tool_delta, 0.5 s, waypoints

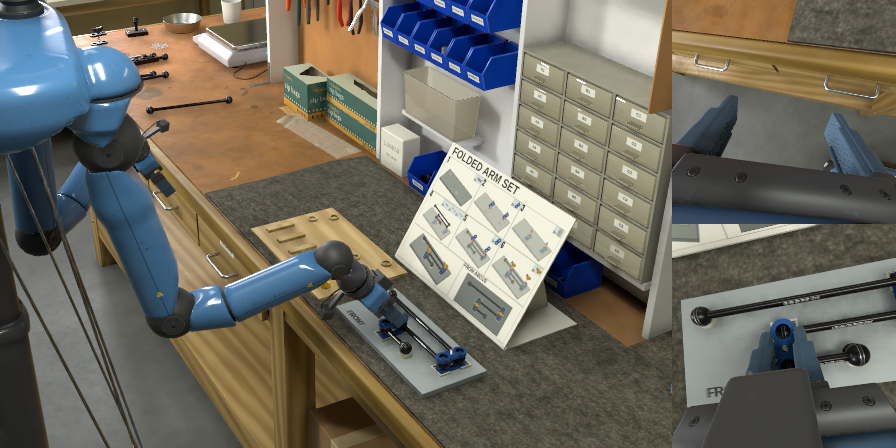R 118 1137 1665, 55 78 30, 48 0 -88, 23. L -443 1091 2212, 27 81 52, 52 33 -78, 94. Base. Camera 1192, 0 48 87, 100 0 0

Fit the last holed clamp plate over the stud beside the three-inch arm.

R500500501500500500511 L500500500 B500500500
